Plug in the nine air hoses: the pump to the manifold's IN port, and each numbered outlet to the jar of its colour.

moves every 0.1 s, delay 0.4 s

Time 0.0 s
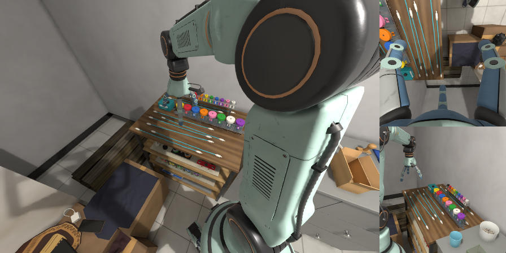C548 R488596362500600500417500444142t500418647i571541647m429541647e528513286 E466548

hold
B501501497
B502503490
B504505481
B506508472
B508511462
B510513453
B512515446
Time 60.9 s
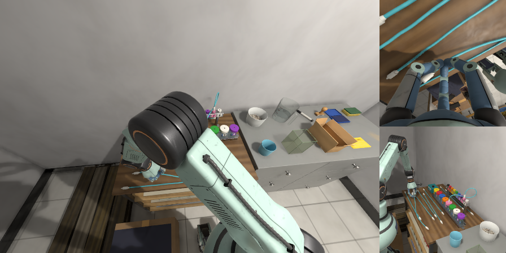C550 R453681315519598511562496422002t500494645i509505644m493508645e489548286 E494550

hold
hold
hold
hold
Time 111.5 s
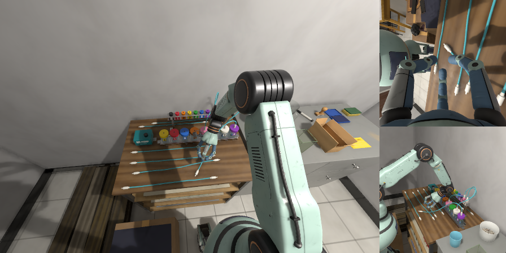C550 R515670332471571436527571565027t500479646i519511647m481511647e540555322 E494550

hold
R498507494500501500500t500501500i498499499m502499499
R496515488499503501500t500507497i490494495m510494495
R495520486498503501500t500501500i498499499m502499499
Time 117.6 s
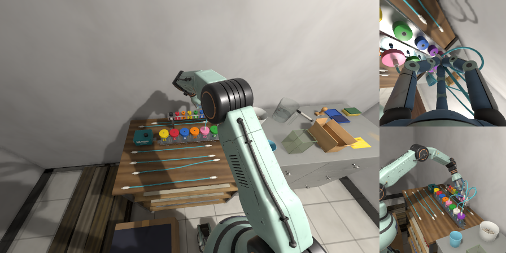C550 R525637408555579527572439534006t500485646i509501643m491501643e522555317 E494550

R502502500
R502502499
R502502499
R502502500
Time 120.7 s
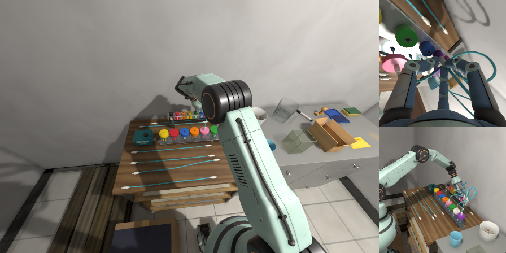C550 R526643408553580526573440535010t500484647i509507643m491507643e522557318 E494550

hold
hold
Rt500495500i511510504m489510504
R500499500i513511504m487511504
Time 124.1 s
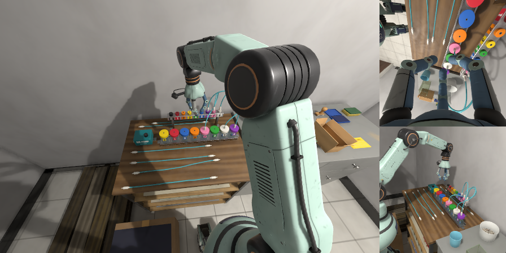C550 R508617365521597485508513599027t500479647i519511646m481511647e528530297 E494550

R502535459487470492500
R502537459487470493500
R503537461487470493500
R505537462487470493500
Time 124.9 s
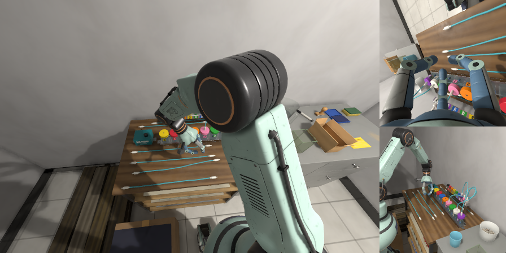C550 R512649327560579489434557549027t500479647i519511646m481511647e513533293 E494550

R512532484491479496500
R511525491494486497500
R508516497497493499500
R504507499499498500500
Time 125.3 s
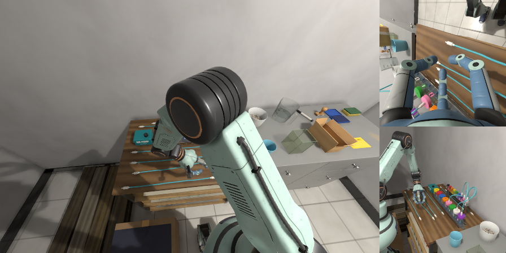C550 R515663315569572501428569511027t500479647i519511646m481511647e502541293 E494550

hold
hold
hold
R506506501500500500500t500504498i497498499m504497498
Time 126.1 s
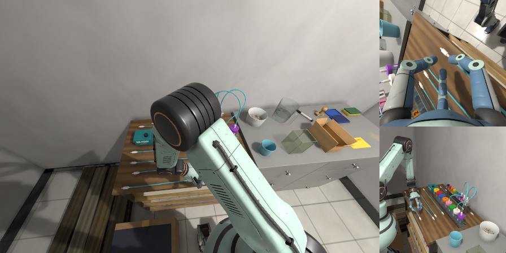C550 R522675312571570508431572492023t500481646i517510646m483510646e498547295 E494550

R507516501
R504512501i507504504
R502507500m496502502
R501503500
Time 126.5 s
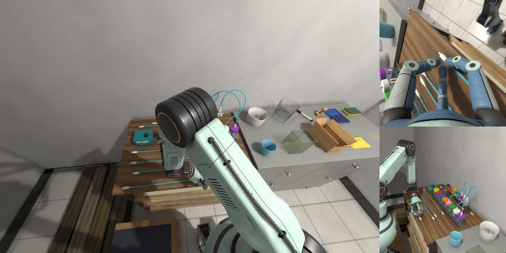C550 R527683313571570509431572491006t500488644i509506642m491505642e497553300 E494550

Ri502504502m497503502
R501502500i503505502m497505502
hold
Rt500505500i489496499m511496499
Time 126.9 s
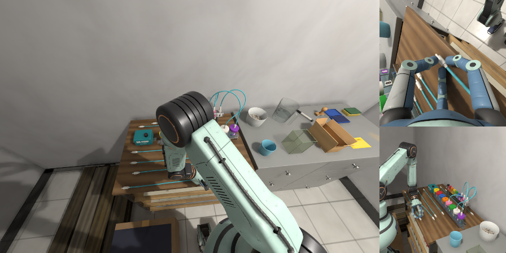C550 R528686313571570510431572491018t500481646i514506645m485506645e496556302 E494550

Ri480491489m521490489
Rm519491489
Ri486496491m514496491
Rt500503500i486499493m513499493
Rt500505500
Rt500506499
hold
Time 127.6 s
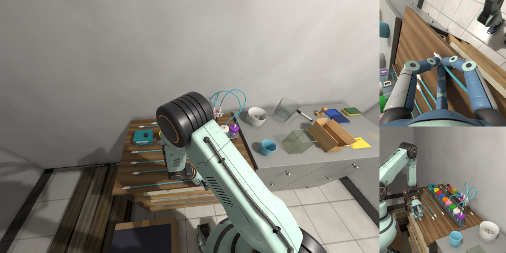C550 R529686313571570509431572491007t500485647i509500643m491500643e496556302 E494550

hold
hold
R499494500500501501500
R498485499499503502500
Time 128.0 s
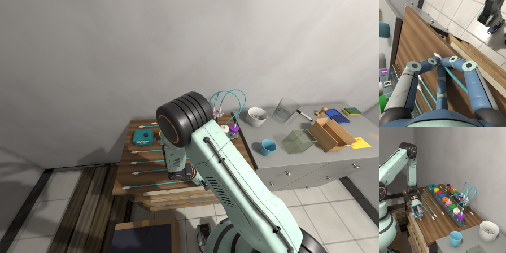C550 R529686313571570509431572491006t500487648i509502644m491502644e496556302 E494550

R499475499498506505500
R501467499497510508500
R504460499495515514500
R506456499495517520500
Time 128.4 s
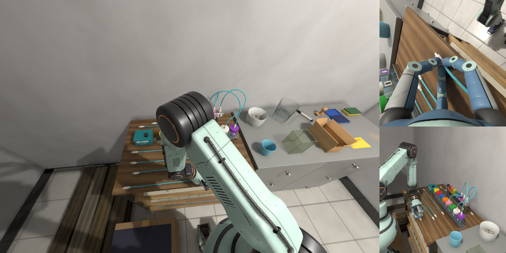C550 R528683313570571508430571492005t500487647i509502644m491502644e498553301 E494550

R508456499498516525500
R507460501501514527500
R502465508505513528500
R496471516507511526500
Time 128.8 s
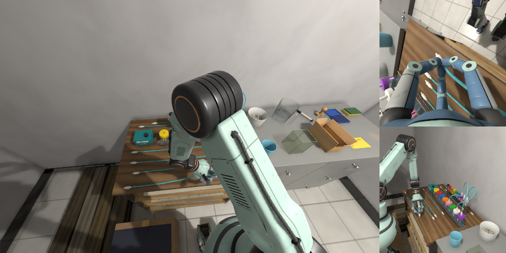C550 R529669312558581493419558502005t500488647i509502644m491502644e517533295 E494550

R488478529506510523500
R480484540504510522500
R475489547503510522500
R473493549503509522500
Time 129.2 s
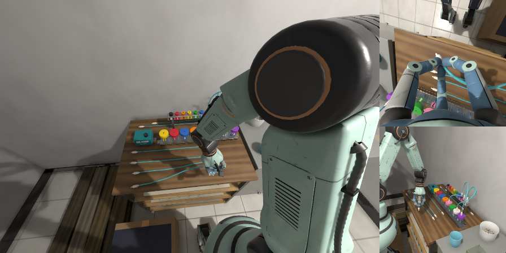C550 R529653315518598489404520522005t500488647i509502644m491502644e539516278 E494550

R473498547505509521500
R473501546509510520500
R474503543511510518500
R475505541512509516500
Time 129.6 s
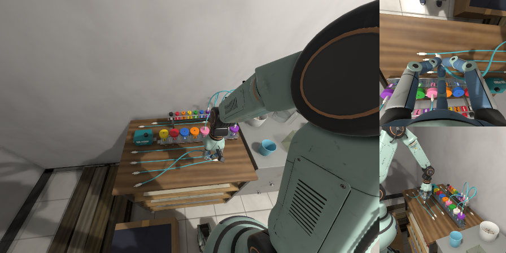C550 R518646335480598496409483538005t500488647i509502644m491502644e543518283 E494550

R475507541513509512500
R476508539512509509500
R476509536510507506500
R477511532508505504500
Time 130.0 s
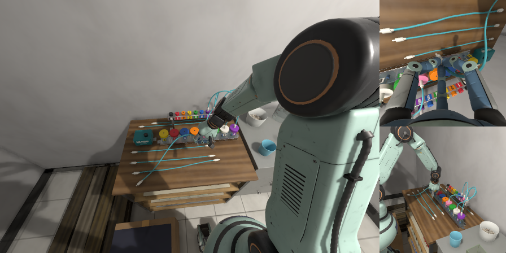C550 R507646353457590512422457545005t500488647i509502644m491502644e543523292 E494550

R481511523505503503500
R486510513
R493506505
hold
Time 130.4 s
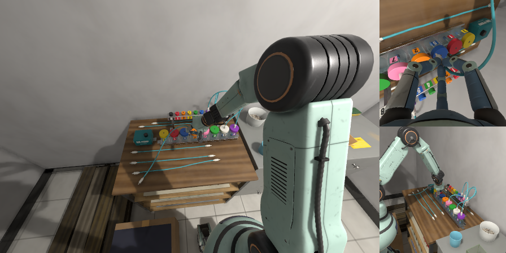C550 R497649370450581531433441545005t500488647i509502644m491502644e539530300 E494550

hold
R499501499
hold
hold
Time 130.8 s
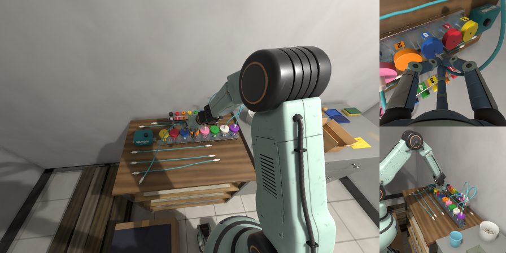C550 R493652376449579534435439544005t500488647i509502644m491502644e538533303 E494550

hold
hold
R499502500500501499500
R499504501
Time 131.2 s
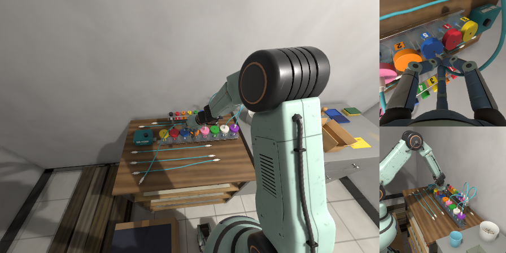C550 R493652376449579534435439544005t500488647i509502644m491502644e537533303 E494550

R498506502499500498500
R498505502
R499504502499500499500
R500503502
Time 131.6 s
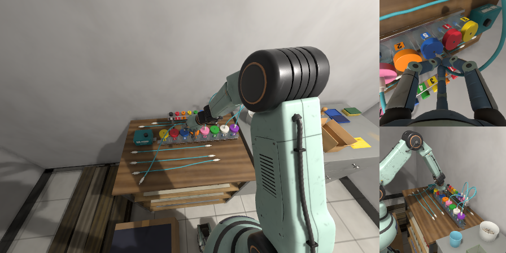C550 R492653376450579534435439545005t500488647i509502644m491502644e537533304 E494550

R499502502
R499502502
R499502502
R500502502
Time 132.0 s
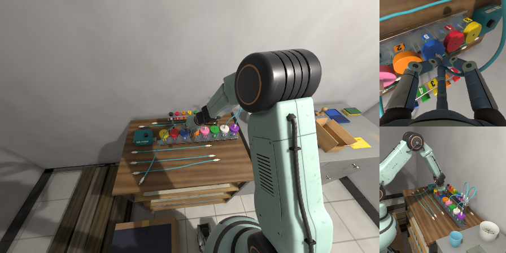C550 R492655377451581533433441546005t500488647i509502644m491502644e536535305 E494550

R500503501
R500504501
R500505500
R500505500
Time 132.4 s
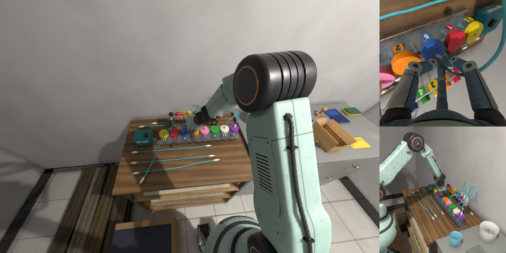C550 R491656377451581533433441546005t500488647i509502644m491502644e536536306 E494550

hold
Rt500496500
Rt500494499
Rt500493499
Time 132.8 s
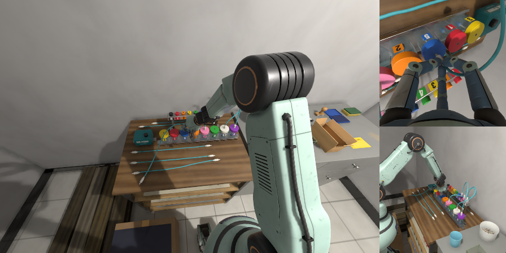C550 R491657378451581533433441546005t500489647i509504644m491504644e536536306 E494550

Rt500497500
R500504500t500502501
R500507500
R501510500
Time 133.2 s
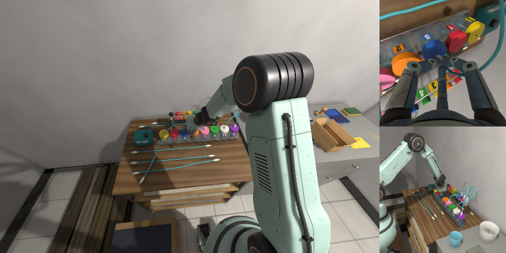C550 R491657378451581533433441546007t500485646i509504644m491504644e536536306 E494550

R502511499
R501513499
R501514499t500501500
R501514499
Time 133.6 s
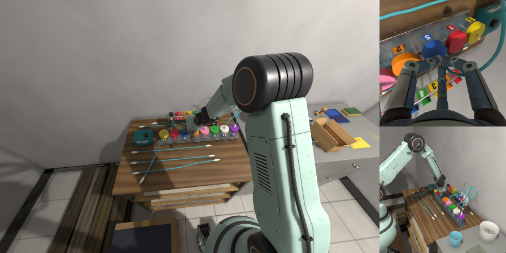C550 R491657378451581534434441545007t500485647i509504644m491504644e536537307 E494550

R501512499
R501512499
hold
R501511500
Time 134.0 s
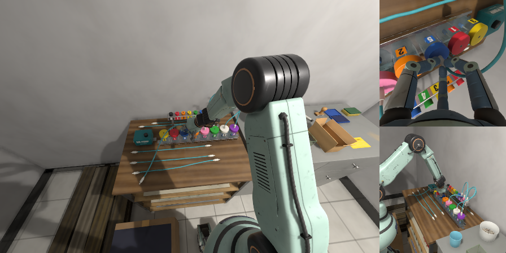C550 R492659377451580534434440545009t500486647i509507644m491507644e536538308 E494550

R501511499
hold
R501510499
R500509500
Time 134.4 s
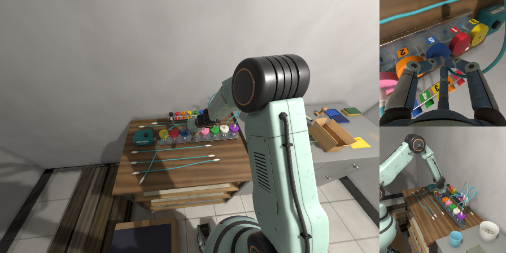C550 R493660377450580534434440545011t500486647i509509644m491509644e536538309 E494550

R499505501
R497501502
R497498502
R498497501i486494493m513494493
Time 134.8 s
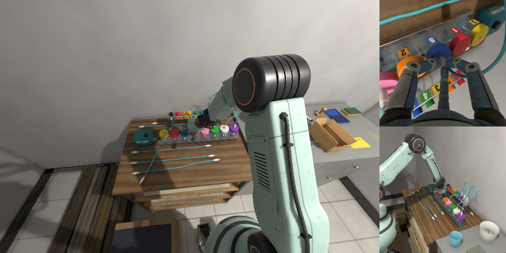C550 R493660377451580534434440545011t500486647i509510644m491510644e536538308 E494550

Ri486497493m513497493
Ri487499494m513499494
hold
hold
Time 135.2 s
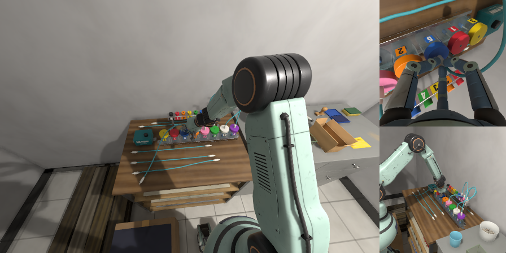C550 R492658377451581533433441546006t500486647i509504644m490504644e536537307 E494550

Rt500492500i511508503m490508503
Ri513510503m488510503
Ri514510503m487510503
Ri505503501m495503501
Ri499499500m501499500
hold
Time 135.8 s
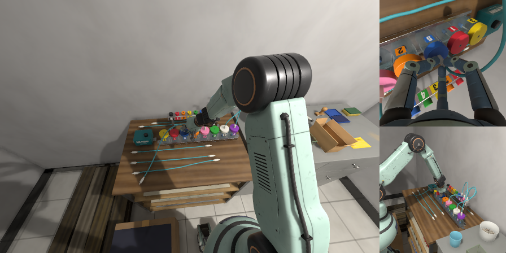C550 R492658377451581533433441546021t500481647i515509646m485509646e536537307 E494550

R500500500
hold
R502498498
R506493495
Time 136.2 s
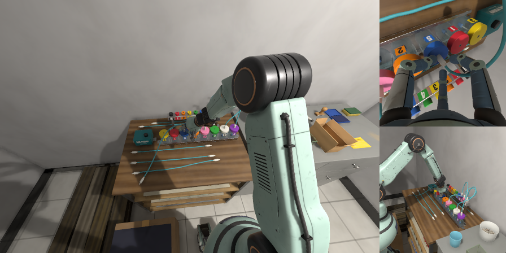C550 R492658377451581533433441546028t500479647i519511647m481512647e536537307 E494550

R512486492
R517480488
R518477486498501500500
R516475486496503499500
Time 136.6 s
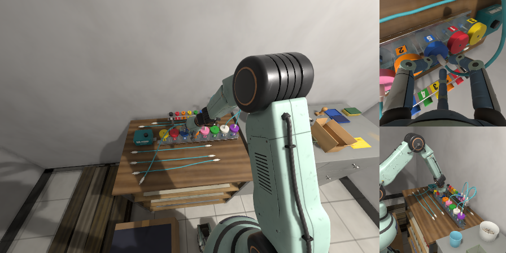C550 R493657376452581533433441546028t500479647i519511647m481511647e537535306 E494550

R509477487494505498500
R503480489492506498500
R498483490491507497500
R494486489490508497500
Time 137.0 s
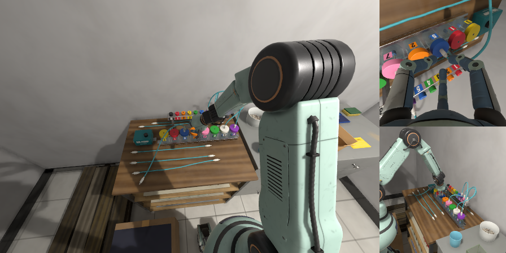C550 R501645370453582532435443550028t500479647i519511647m481511647e541527297 E494550

R490489488490508497500
R487491488489509497500
R484492487488510497500
R480494485487511496500
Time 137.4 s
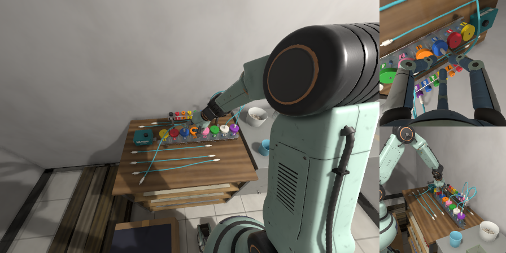C550 R500639366459587526438452562028t500479647i519511647m481511647e541522290 E494550

R475497483485513496500
R471500481483515495500
R465502479481516495500
R460506476479518495500
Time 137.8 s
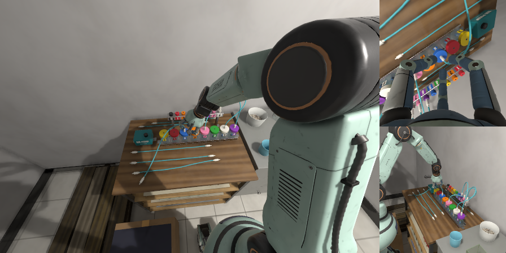C550 R492635358468594514448470580028t500479647i519511647m481511647e537521287 E494550

R455511474477520494500
R451516473476520494500
R450521472476520494500
R450526472476521494500
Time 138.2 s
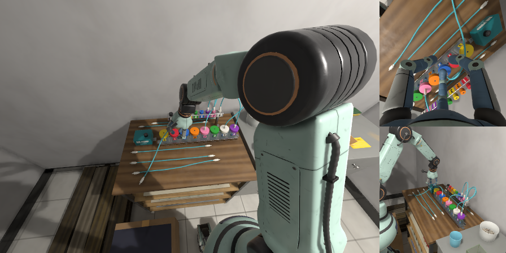C550 R479636349476597496466495594028t500479647i519511647m481511647e528525290 E494550

R453531473477521494500
R456537474477520495500
R462541476479518496500
R470545479482516496500
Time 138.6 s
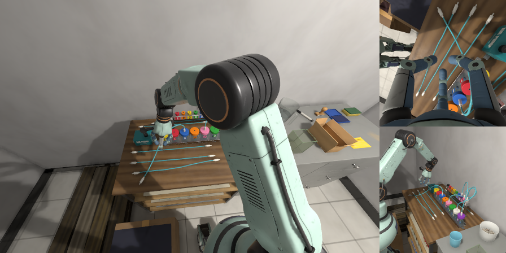C550 R454647334481592465502536593028t500479647i519511647m481511647e513538299 E494550

R478542483487512497500
R487533488492508499500
R494521492496505500500
R498509497
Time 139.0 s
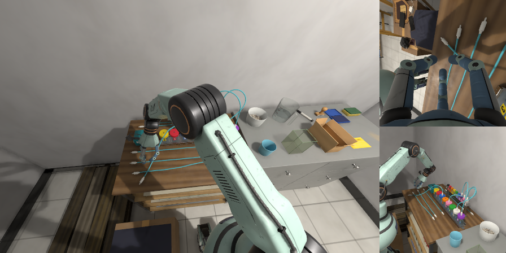C550 R439665323477580445528560575028t500479647i519511647m481511647e501558307 E494550

hold
hold
R499506495499500501500t500504500i497498500m503498500
R497514490497499502500t500510496i487492494m513492494
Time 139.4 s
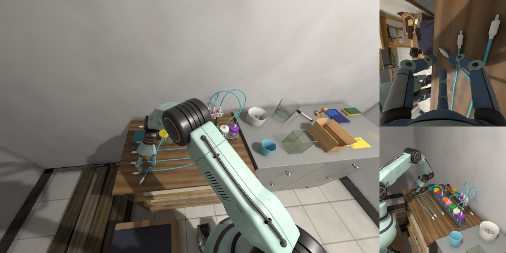C550 R436672320474577442532564570028t500479647i519511647m481511647e497566309 E494550

R495521487497499502500t500503500i497498500m503498500
R495524487498499501500t500512495i485491492m515491492
R496521490t500497501i504502502m496502502
R498517493499500501500t500496502
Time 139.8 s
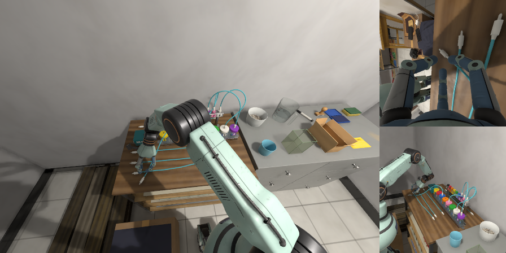C550 R436675318473575440531566569018t500483646i515509646m485509646e496568309 E494550

R499511496i508505504
R499507499
hold
R500503500
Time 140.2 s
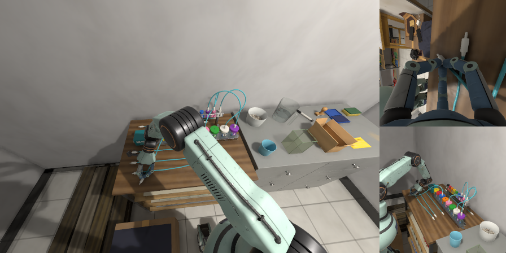C550 R434684313473574438529568567012t500485645i512506645m489506645e493575310 E494550

Ri503503502m498503502
Ri503504502
Rt500502500i490496499m510496499
Ri478489485m524489484
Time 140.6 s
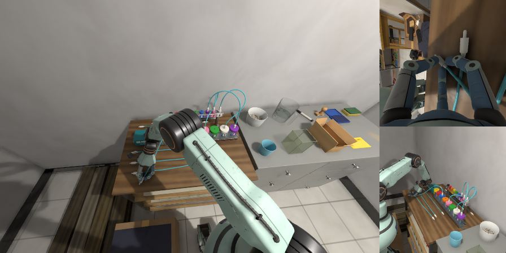C550 R434686313473573438529568567016t500482647i513506645m486506645e493576310 E494550

Ri479490485m522489484
Ri483494487m519493485
Rt500503499i484498491m518497489
R500500500t500506497i484499491m518498489
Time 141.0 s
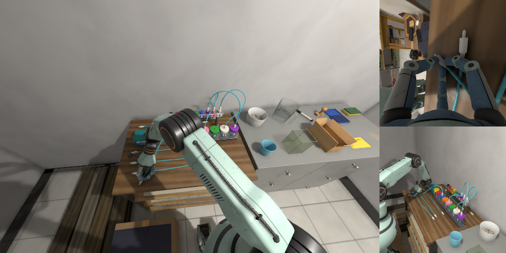C550 R434686313473573438529568567008t500483647i509501644m491501644e493576310 E494550

Rt500507497
hold
hold
hold
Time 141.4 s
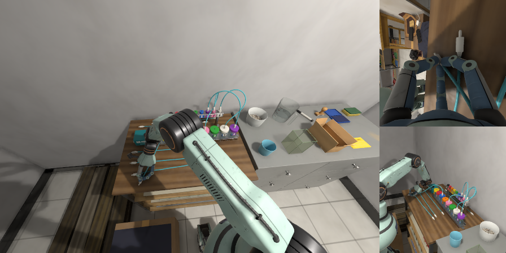C550 R434686313473573438529568567008t500483647i509499642m491499642e493576310 E494550

hold
R501493502
R502484504501501499500
R506474509504502496500t500500501
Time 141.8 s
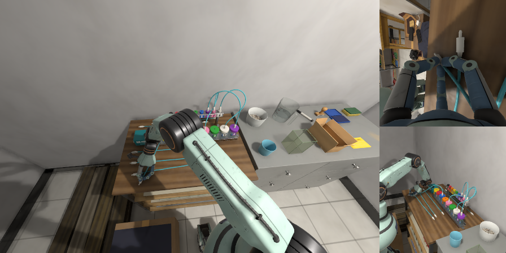C550 R434686313473573438529568567007t500484647i510500643m491500643e493576310 E494550

R510466514506503494500
R514462521508505491500
R519461528510507489500t500501499
R523464532510507488500t500502498
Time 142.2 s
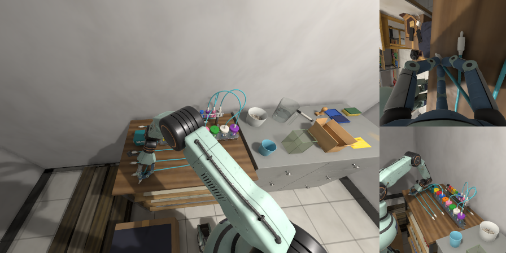C550 R436678316474577441533564569007t500484647i510500643m491500643e495570309 E494550

R525466534510507488500t500502497
R525467537511507488500
R526469537511507489500
R527471538511507489500
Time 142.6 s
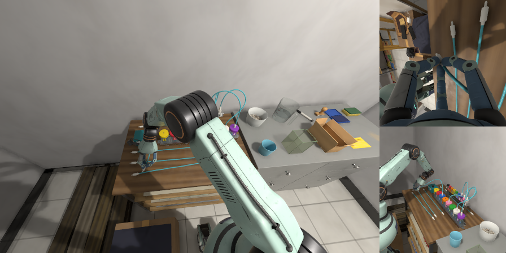C550 R443664327480586454547550573007t500484647i510500643m491500643e501555305 E494550

R527472538510506488500
R527473538510506488500
R527474538510507489500
R528475538510507489500
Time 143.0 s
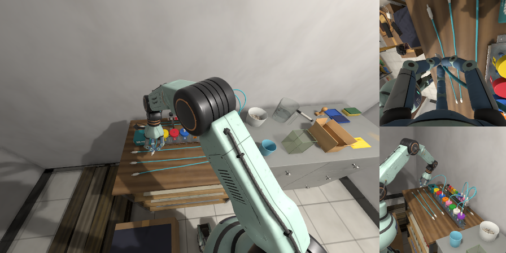C550 R455650344491595471562528573007t500485645i510500643m491500643e508547303 E494550

R529476539511506488500
R529476539511507488500
R529477539511507488500
R529479539511506488500
